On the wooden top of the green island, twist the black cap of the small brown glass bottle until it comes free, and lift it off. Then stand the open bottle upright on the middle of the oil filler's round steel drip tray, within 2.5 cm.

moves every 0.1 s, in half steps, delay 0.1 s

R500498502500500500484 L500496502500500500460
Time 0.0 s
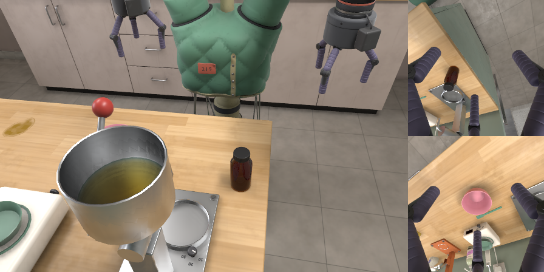C542 R460586425500600500598500480102e445488503 L568594389500600500598500480102e586494466

R504500500498498502500 L496496502500504500460
R510504499498492504500 L492498500500512500460
R522512493494482508500 L480498495500530500500
R537522486489472511500 L466500490500548500500
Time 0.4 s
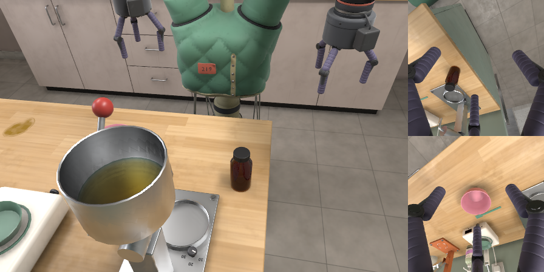C542 R461586424499600499598501482086e445488503 L568594389500600500597500476102e586494466

R553532479485460517500 L453500484500570500460
R567542473483452521500 L443502481500584500468
R576546470481446525500 L437502477500596500500
R580550468479444527500 L433502477500600500500
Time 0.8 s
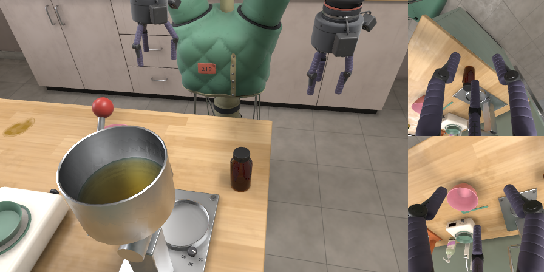C542 R469592420490599491599510503086e449489500 L561594386500600500582500442053e583495462

R580548466477442527500 L431502476500602500500
R580550466477440525500 L431504478500602502500
R580550464479440525500 L433504479500602502500
R580550464479440525500 L431506476500602502500
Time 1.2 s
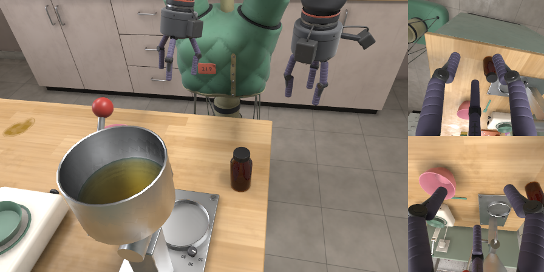C542 R481600415481595475591526531086e458491494 L550595382500600501539501408053e577498457

R580552462479442527500 L433506477498602500500
R578552462477442527500 L431508476498602500500
R578552462477442525500 L433508479498602500500
R576552462477440525500 L431508476500602502500
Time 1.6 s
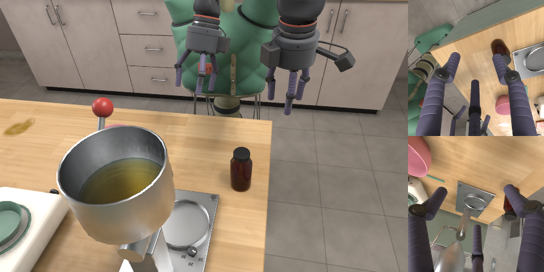C542 R493608409478589461575541552086e467496488 L541597378500600500491500400053e571501453

R576554460477440525500 L433510477500602502500
R574556458477440527500 L433514477500602500500
R570556457479442525500 L435516479500600500500
R566556457479444525500 L437518479500598500500
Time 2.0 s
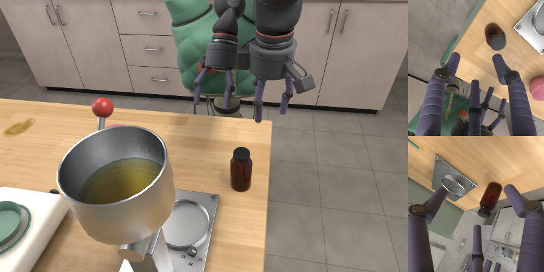C542 R506618402483580442545559567086e475504482 L529599373500600501434501425053e565505448

R558552459481448523500 L443520483500592502500
R548550460481452521500 L453524486498582502500
R534542464483460517500 L462524490498568502500
R522534469487468513500 L474524493498556500500
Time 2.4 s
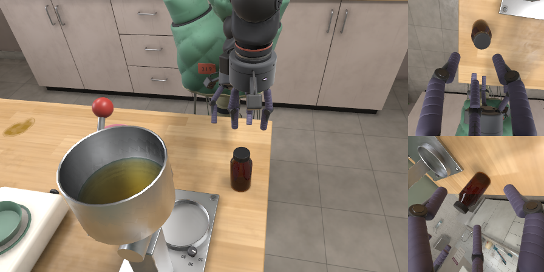C542 R516627395491572431517570570086e481514477 L520603370500600501406500466053e558510443

R513524477490476509500 L482518495500542500500
R505516482492484506500 L490514499500530500500
R501510490496490504500 L496508502
L498502502500508500500
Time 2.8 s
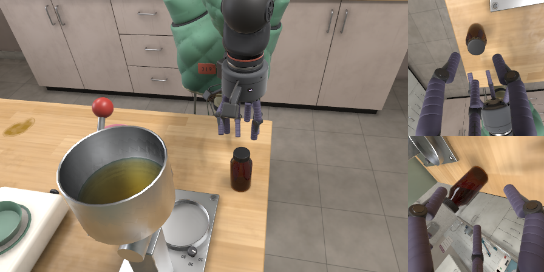C542 R518631391496568426504574568086e482521474 L518606369500600500401500487053e556513441

R500498500 L500500504
hold
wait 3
R498494504 L498494504
hold
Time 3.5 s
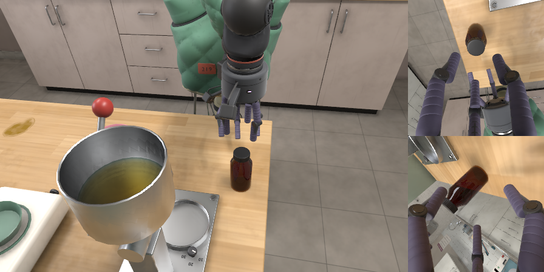C542 R518632390498567426502574567086e482522474 L518607369500600500400500491053e555513441

L498494506
R498496504
hold
hold
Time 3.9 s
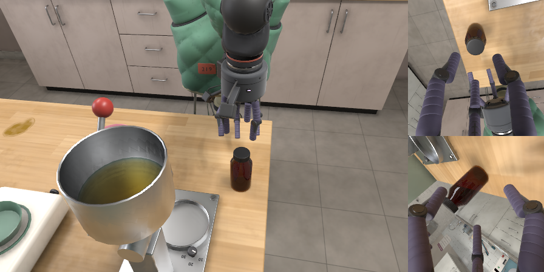C542 R518632391498567426502574567086e482521474 L517606369500600500400500491053e555513441

R498502496 L500506502
R499510486 L500518502
R500522470 L502542504
R500534454498500500500 L502560504498500500500
R499538444 L502574504
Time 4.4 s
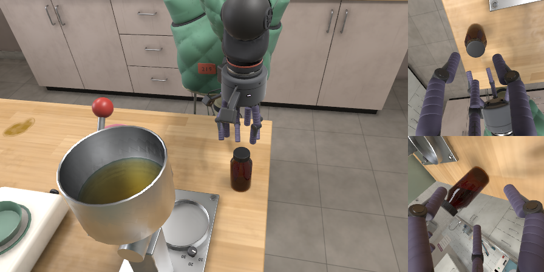C542 R518634388498567426502574567086e482523472 L518610369500600500400500491053e555514441

R499536438 L500574504
R499524442 L500566504
R498518452 L500556504
R498508466 L500540502
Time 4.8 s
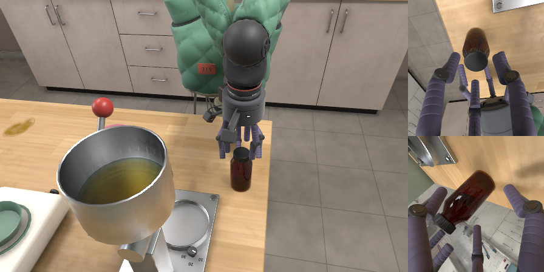C542 R518640378497567426502574567086e483531466 L518622369500600500400500491053e555519438

R499502476 L500526502
R499500488
L498504504
hold
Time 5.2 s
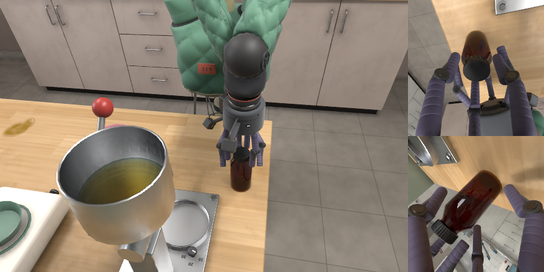C542 R518641374497567425502575567086e484534464 L518627369500600500400500491053e555521436

R498498504500498500500
hold
hold
hold
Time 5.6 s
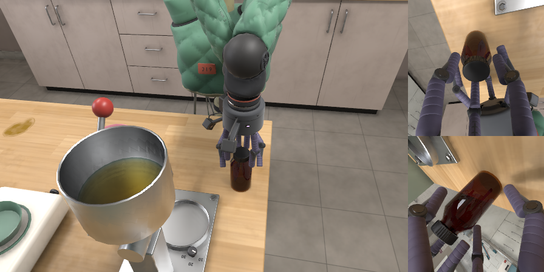C542 R518641374498567425502575567086e484534464 L518627369500600500400500491053e555522436

R500496502500500500460 L500496502500500500460
R500496502500500500460 L500496502500498500460
R500496502500500500460 L500496502500496500460
L500496504500496500460
R498496502500500498460 L498496504500496500460
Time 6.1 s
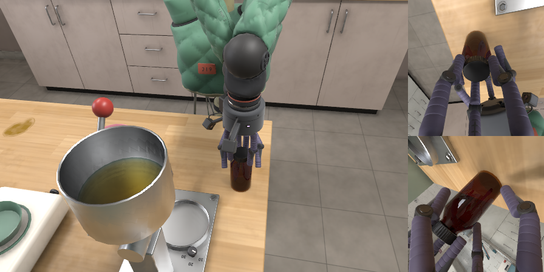C542 R518641374498567426501574567070e484534464 L518627369500600500401500489037e555522436

R498496502500500498460 L498498504500494500500
R498496502500500500460
R498496502500502500460 L500498504500492500500
R498496502500502500460 L500498504500484500500
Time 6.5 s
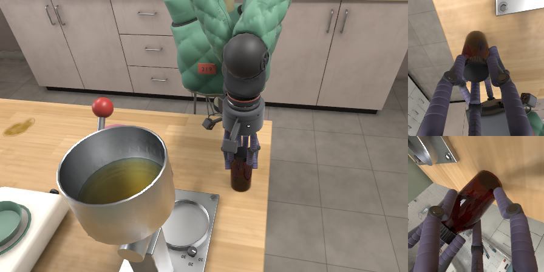C542 R518641374499567426501574567059e483534464 L518627369500600500401500487036e554522436

L500496504500470500500
L500496504500444500500
L500496504500416500500
L500496502500388500500
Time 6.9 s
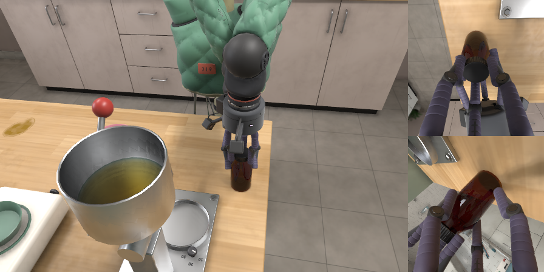C542 R518641374499567426501574567059e483534464 L518627369500600500405500470036e555522436

L500496502500368500500
L500496502500356500500
L500496502500352498500
L500494504500352498500
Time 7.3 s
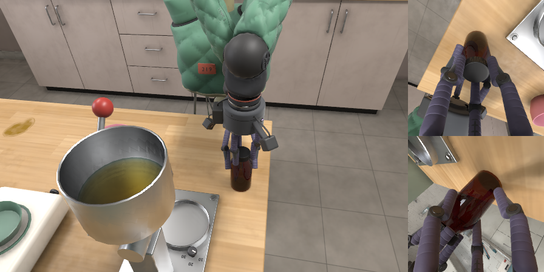C542 R518641374498567426502574567059e483534464 L518627369499600500447500415036e555522436

L500494504500352498500
L500494504500352498500
L500494504502350498500
L500494504502350498500
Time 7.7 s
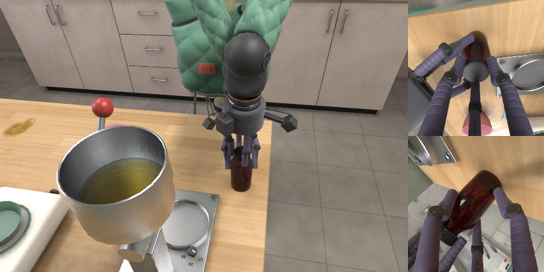C542 R518641374499567426502574567059e483534464 L518627369499600500525500403036e555522437

L500494504502350498500
L500496504502352498500
L500494504502352498500
L500494504502352498500
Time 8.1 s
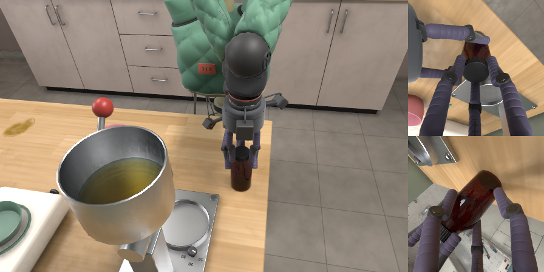C542 R518641374499567426502574567059e483534464 L518627369499600500588501452036e555522437

L500494504502350498500e496504494
L500494504502350498500
L500494504502352498500
L500496504502352500500
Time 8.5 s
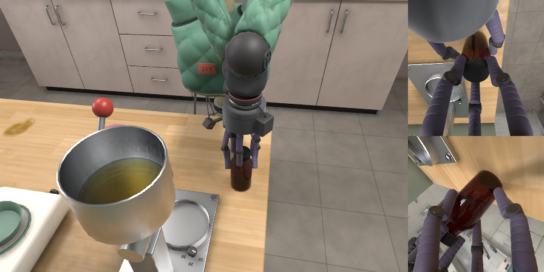C542 R518641374498567426502574567059e483533464 L518627369499600500595501531036e555522437

L500494504502352500500
L500494504502350500500
L498494504502350500500
L498492504502350500500
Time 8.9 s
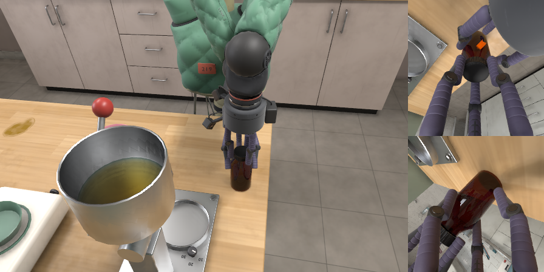C542 R518641374498567426502574567059e483533464 L518626369499600499543501590036e555522437

L498490504502356500500
L500490504502382500500
L500490504502414500500
L500492502500450500500
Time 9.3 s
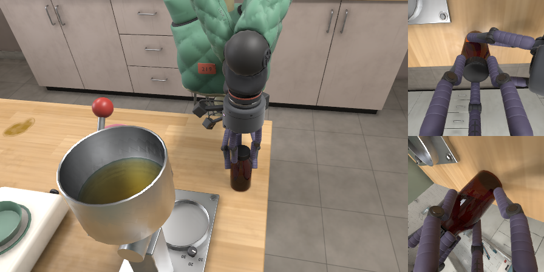C542 R518641374498567426502574567059e483533464 L518626369499600500471500596036e555522438

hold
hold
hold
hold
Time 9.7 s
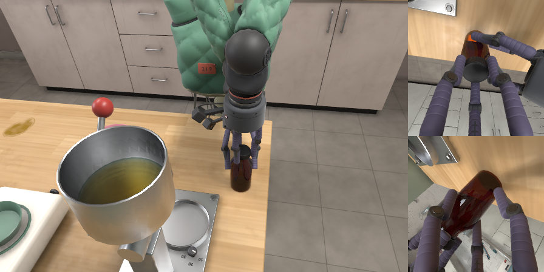C542 R518641374498567426502574567059e483534464 L518625369499600500456500590036e555522438

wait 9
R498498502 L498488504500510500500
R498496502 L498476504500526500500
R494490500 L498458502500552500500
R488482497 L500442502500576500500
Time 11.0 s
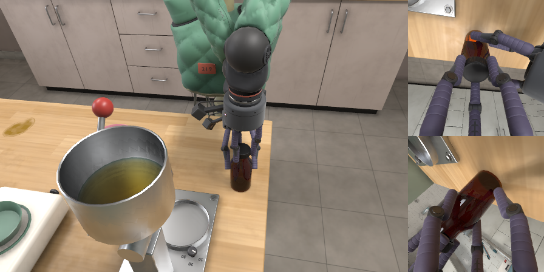C542 R518641374498567426502574567059e483534464 L518624369499600500463500593037e555522438

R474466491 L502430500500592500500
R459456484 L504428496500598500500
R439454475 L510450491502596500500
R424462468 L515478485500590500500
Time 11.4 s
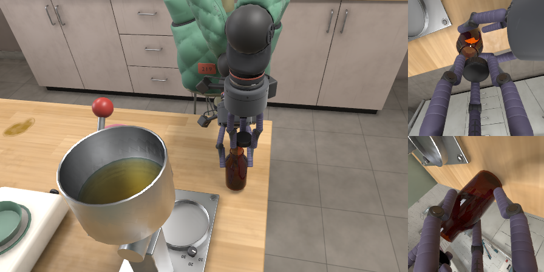C542 R514637372498567426502574567059e481531464 L518614369499600500511500599037e556517440

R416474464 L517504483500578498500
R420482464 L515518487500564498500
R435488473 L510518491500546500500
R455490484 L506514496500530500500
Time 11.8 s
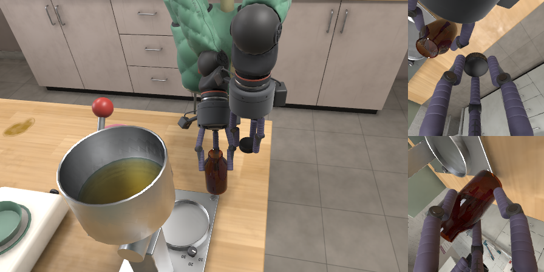C542 R502633366498567426502574567059e473529464 L521614366500600501550499586038e556518439

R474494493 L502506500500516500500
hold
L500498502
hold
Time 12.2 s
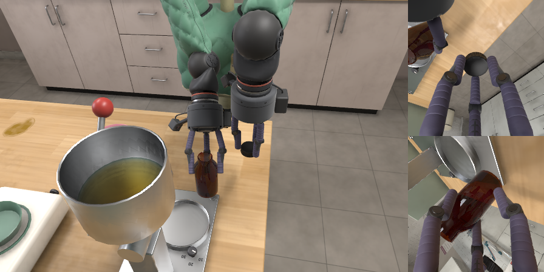C542 R497633364498567426502574567059e469529464 L521616366500600501559499581036e556520438

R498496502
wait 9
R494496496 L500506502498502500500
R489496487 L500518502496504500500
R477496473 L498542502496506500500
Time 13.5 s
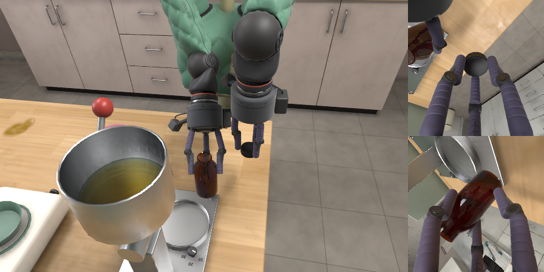C542 R497633363498567426502574567059e469529464 L522617365500600501559500581036e556520438

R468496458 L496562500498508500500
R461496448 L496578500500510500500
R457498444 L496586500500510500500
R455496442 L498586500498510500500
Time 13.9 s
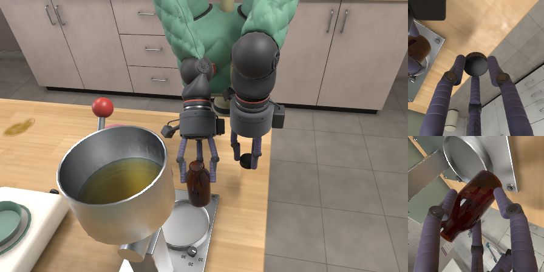C542 R492633357498567426502574567059e467531461 L521627365500600500563500578036e556524436

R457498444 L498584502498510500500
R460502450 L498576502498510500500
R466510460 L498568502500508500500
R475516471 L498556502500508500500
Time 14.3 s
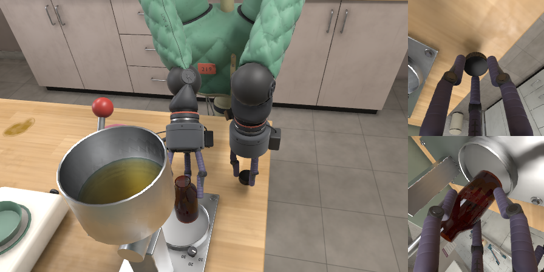C542 R486633347498567426502574567059e465535457 L521640365500600500567500574036e554532433

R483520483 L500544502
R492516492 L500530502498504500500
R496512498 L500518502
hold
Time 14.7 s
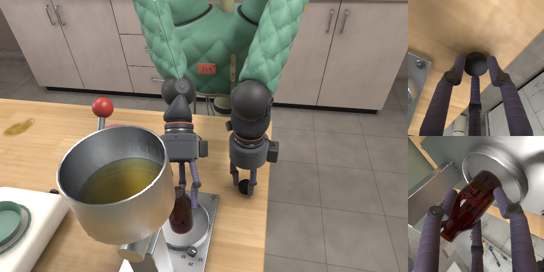C542 R483637344498567426502574567059e464539454 L521648364500600500569500572036e553537431

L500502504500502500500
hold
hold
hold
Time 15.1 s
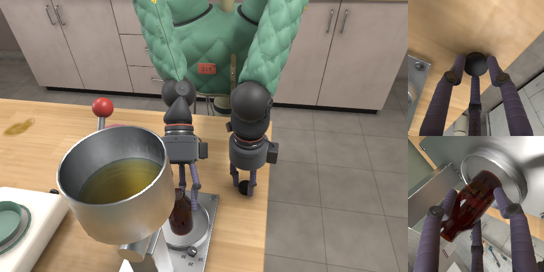C542 R483638344498567426502574567059e464540454 L521648365500600500570500572036e553538430

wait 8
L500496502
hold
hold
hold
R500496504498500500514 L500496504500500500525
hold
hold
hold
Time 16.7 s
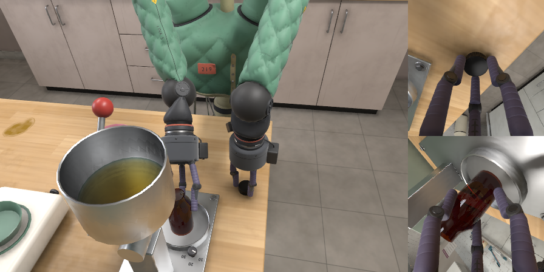C542 R483638344498567425502575567059e464541454 L521648364500600500570500572036e553538430

hold
hold
hold
hold
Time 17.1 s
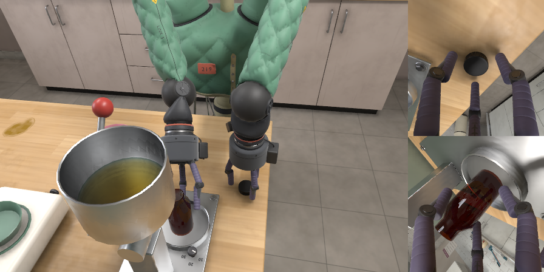C542 R483638344498566425502575566073e464541454 L521648365500600500570500572062e553538430

L500496502
R499492510 L500490502
R499482520 L500480504
R500466538 L500454504
R501448556 L500428504
R502432574 L500402502
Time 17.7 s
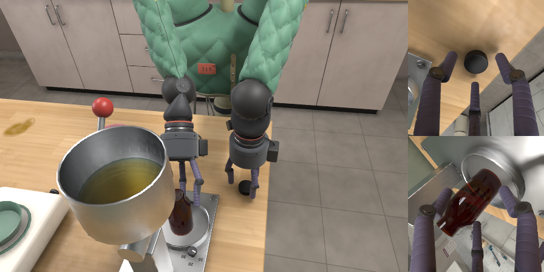C542 R483636346498566425502575566073e463538456 L521646365500600500570500572062e554536431

R502424586 L500386502
R502424586 L500386504
R502430580 L500394502
R501446562 L498416502
